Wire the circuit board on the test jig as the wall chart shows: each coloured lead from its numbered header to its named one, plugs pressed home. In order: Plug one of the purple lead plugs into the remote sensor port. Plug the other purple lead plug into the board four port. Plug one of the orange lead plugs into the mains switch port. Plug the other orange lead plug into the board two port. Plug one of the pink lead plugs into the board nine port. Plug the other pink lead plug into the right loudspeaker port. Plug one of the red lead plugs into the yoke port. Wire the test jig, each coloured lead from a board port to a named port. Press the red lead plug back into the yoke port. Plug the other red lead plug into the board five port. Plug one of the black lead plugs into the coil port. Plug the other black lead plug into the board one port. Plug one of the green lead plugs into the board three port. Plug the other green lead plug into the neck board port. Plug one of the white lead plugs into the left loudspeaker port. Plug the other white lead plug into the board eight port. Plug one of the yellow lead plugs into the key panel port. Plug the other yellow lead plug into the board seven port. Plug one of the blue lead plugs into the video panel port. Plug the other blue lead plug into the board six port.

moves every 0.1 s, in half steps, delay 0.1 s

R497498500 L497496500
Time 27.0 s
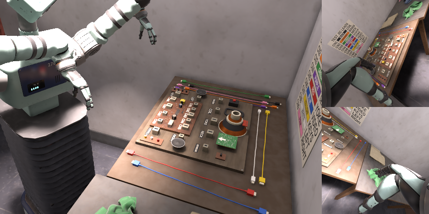C535 R435634448500600500572500431081t513490603i518589604m503590605e383572400 L486630594500600500428500569081t513510603i518411604m503411605e480565545

Rm500499500
Ri498500500m500484499
Ri496500500m500463488
Ri496500500m501453468
Ri497500500m502466463
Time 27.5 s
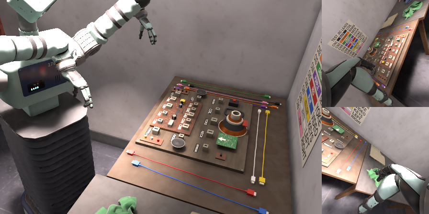C535 R435634448500600500572500431068t513490603i514589604m504551592e384572400 L486630594500600500428500569081t513510603i518411604m503411605e480565545

hold
hold
Rm500499494
hold
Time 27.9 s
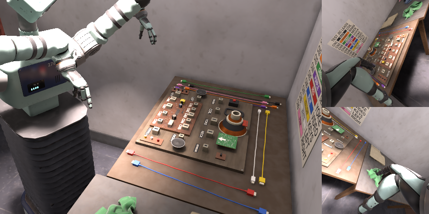C535 R435634448500600500572500431061t513489603i513589604m505537565e384572400 L486630594500600500428500569081t513510603i518411604m503411605e480565545

hold
L494494503503498500500
L493492507506496503500
L493488510510494507500
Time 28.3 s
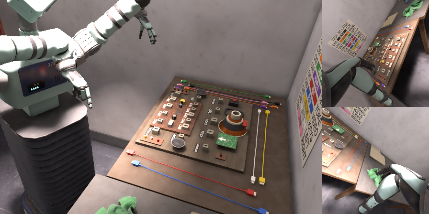C535 R435634448500600500572500431061t513489603i513589604m505536563e384572400 L486630595499600502427498568081t513510603i518411604m503411605e480565544

L491484514514492509500
L488480517518490510500
L487476518522488512500e526530472
L488472520527486513500e533542468
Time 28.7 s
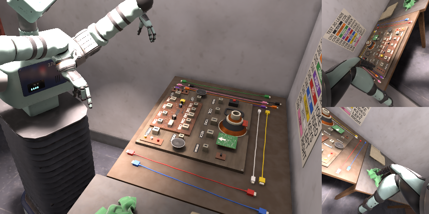C535 R435634448500600500572500431061t513489603i513589604m505536563e384572400 L484626599490598516423483561081t513510603i518411604m503411605e484569539

L490468521531484515500e532544466
L490462521534482517500e533552465
L491458517537482517500e534562464
L494456514541482519500e536574462
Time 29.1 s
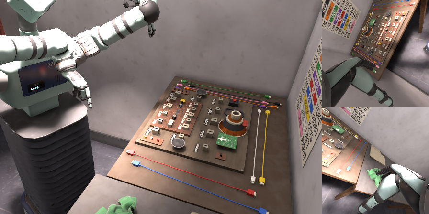C535 R435634448500600500572500431061t513489603i513589604m505536563e384572400 L482618604475589538420459543081t513510603i518411604m503411605e492580532

L498452510545482520500e534584467
L504452504548482520500e533594471
L508456500551484520500e527606479
L516458496552486522500e521616488
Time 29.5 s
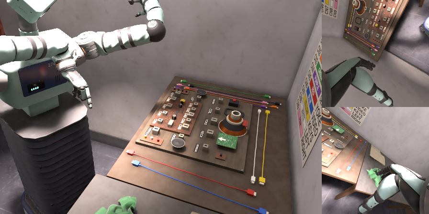C535 R435634448500600500572500431061t513489603i513589604m505536563e384572400 L483608606456565562424436513081t513510603i518411604m503411605e498601526

L521464490553488523500e513626496
L527474485555490522500e503634506
L533482482556492523500e491640520
L536494482556496526500e478640532
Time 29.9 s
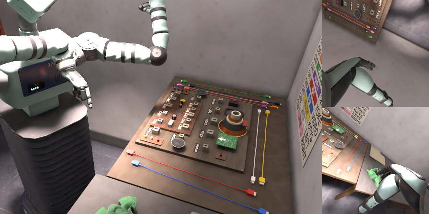C535 R435634448500600500572500431061t513489603i513589604m505536563e384572400 L489600603442525577437426477081t513510603i518411604m503411605e499630527

L537508481555498528500e464638543
L537522484552500528500e448634556
L534536489549504530500e433626568
L527550496548504532500e418616577
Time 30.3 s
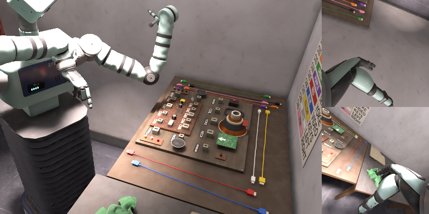C535 R436634448500600500572500431061t513489603i513589604m505536563e384571400 L498604599442480579453430447081t513510603i518411604m503411605e488659540

L520560503546506533500e406604584
L511568511542506535500e396586588
L500574523538506536500e386568589
L487578532533506537500e377550589
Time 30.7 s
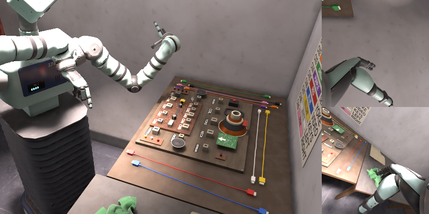C535 R435634448500600500572500431061t513489603i513589604m505536563e383572400 L502619601456441567467441426081t513510603i518411604m503411605e465679559

L474578539531506537500e373532587
L461574546528504537500e372514583
L448570553522502537500e372496577
L440562559518500536500e375480569
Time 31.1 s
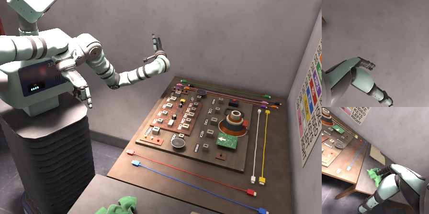C535 R435634448500600500572500431061t513489603i513589604m505536563e383572400 L495636611479418553481450415081t513510603i518411604m503411605e435683578

L431554561517498534500e382470559
L423552564509496535500e385462548
L414570572491492542500e386460535
L411596572464484549500e399468514
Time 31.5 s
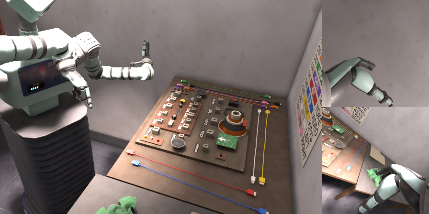C535 R435634448500600500572500431061t513489603i513589604m505536563e384572400 L480650626504413549498451413081t513510603i518411604m503410605e409674590

L424612551444478549500e429488491
L447614523439482543500e458504480
L465608501440486536500e476512476
L475596488443490530500
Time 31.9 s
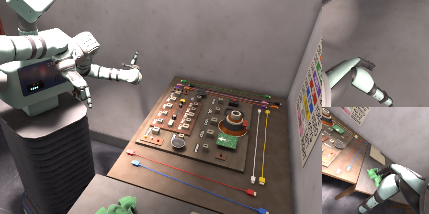C535 R435634448500600500572500431061t513489603i513589604m505536563e384572400 L467677634521445581529424442081t513510603i518411604m503410605e397674586

R497496500 L482580481452496525500
L486564480460498519500
L489548480469500514500
L493532484479500510500
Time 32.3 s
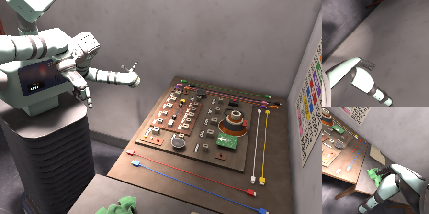C535 R435634448500600500572500431061t513489603i513589604m505536563e384572400 L465693630525477594543416468081t513510603i518411604m503410605e395676582

L494516491487500507500
L497504497
hold
L497496500
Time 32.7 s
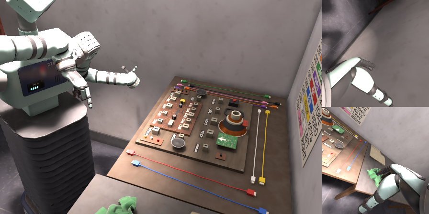C535 R435634448500600500572500431061t513489603i513589604m505536563e384572400 L464696629526483595546416472081t513510603i518411604m503410605e395676582

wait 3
L497494500
L494492500
hold
L497496500
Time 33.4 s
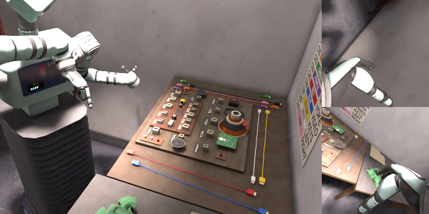C535 R435634448500600500572500431061t513489603i513589604m505536563e384572400 L464696629526483595546416472081t513510603i518411604m503410605e395676582

hold
hold
L494506497508502500500e498494507
L492516491521506502500e498488516
L495530480537516501500e504484521
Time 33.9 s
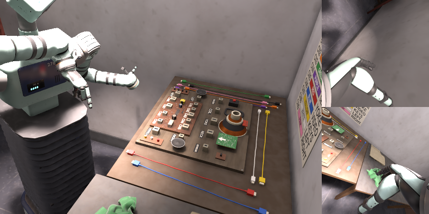C535 R435634448500600500572500431061t513489603i513589604m505536563e384572400 L463698628528476593546419465081t513510603i518411604m503410605e395675584

L499544467548526501500e508496509
L505548453548540501500e504508493
L508548439542550501500e500512489
L505548431535554502500e503508492
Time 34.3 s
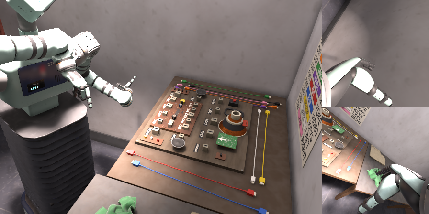C535 R435634448500600500572500431061t513489603i513589604m505536563e384572400 L466708617551446567530438427081t513510603i518411604m503410605e396676583

L502548425525556503500
L498548424518560504500
L493548421514562506500e496506493
L486550419510560507500
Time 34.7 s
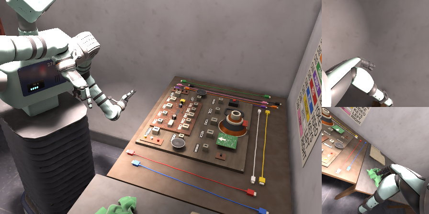C535 R435634448500600500572500431061t513489603i513589604m505536563e384572400 L466719598575440528494452413081t513510603i518411604m503410605e396677582

L480550419504560507500
L474548419500560511500
L467548420498558513500
L457548422496558515500
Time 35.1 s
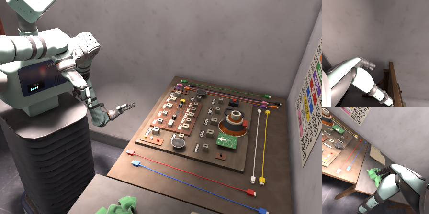C535 R435634448500600500572500431061t513489603i513589604m505536563e384572400 L461731578583445491459451423081t513510603i518411604m503410605e397678581

L449548424494556517500
L442546428493554518500
L437544433493554521500
L432542438491552523500
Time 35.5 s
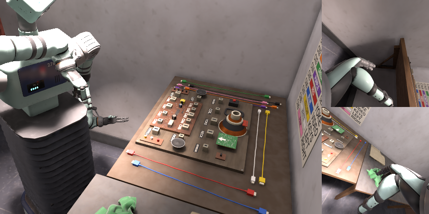C535 R435634448500600500572500431061t513489603i513589604m505536563e384572400 L448742561579455458439440449081t513510603i518411604m503410605e398679580

L429538444490548524500
L437530455493540521500
L451520470496530515500
L469510483498518510500
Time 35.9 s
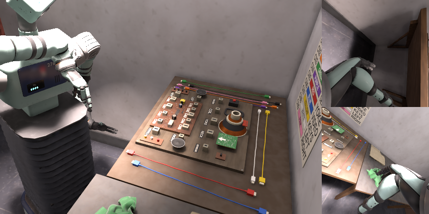C535 R435634448500600500572500431061t513489603i513589604m505536563e384572400 L434750550569464438437427472081t513510603i518411604m503410605e398680579

L485504493500508506500
hold
hold
L500496500
hold
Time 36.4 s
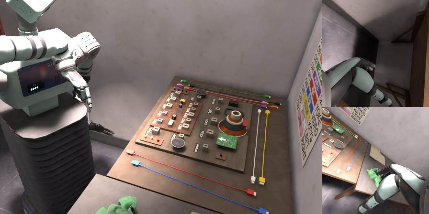C535 R435634448500600500572500431061t513489603i513589604m505536563e384572400 L432751549568465435438426475081t513510603i518411604m503410605e398680579

hold
hold
L500498500
hold
L500498500
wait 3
B501501504
B504502510
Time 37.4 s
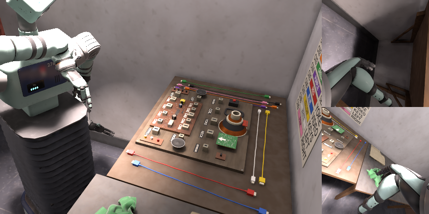C535 R436634448500600500573500431061t513489603i513589604m505536563e384572400 L432751549568465436438426474081t513510603i518411604m503410605e398680579

B507504517
B509506525
B511508532
B514509538
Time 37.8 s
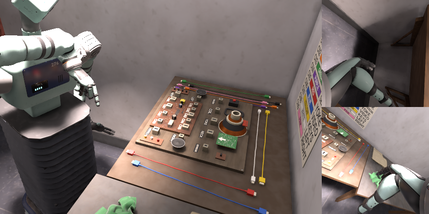C535 R444634452500600500578500437061t513489603i513589604m505536563e396572401 L433751553573465441440426470081t513510603i518411604m503410605e397680581

B516511544
B518513550
B520514556
B521515561
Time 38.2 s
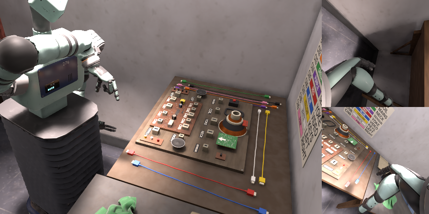C535 R460634463500600500586500449061t513489603i513589604m505536563e421572405 L434751561581465453446426461081t513510603i518411604m503410605e395680582

B523517566
B525518570
B526519573
B527520577
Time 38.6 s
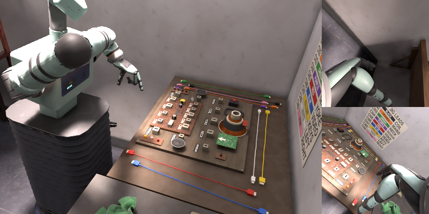C535 R478634479500600500594500466061t513489603i513589604m505536563e446572413 L434751570588465469454426452081t513510603i518411604m503410605e392680584

B527520579
B528520581
B529521581
B529522582
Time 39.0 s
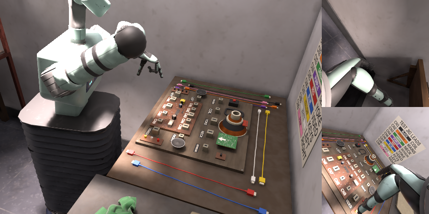C535 R498634508500600500600500493061t513489603i513589604m505536563e489572439 L431751584594465494469426441081t513510603i518411604m503410605e385680586

B528521582
B528521581
B528521579
B527520577
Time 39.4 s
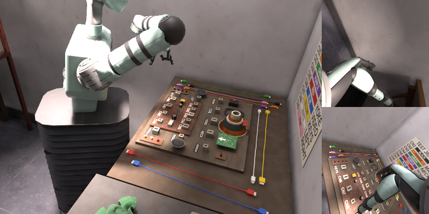C535 R508634539500600500598500519061t513489603i513589604m505536563e517572470 L424751596592465518485426435081t513510603i518411604m503410605e380680586

B526519575
B525518571
B523517567
B522516563
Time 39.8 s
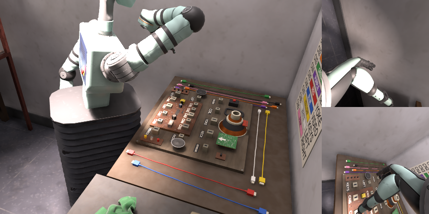C535 R511634568500600500592500540061t513489603i513589604m505536563e534572502 L416751604586466538500426433081t513510603i518411604m503410605e375680585

B521514558
B519513552
B517512547
B514510540
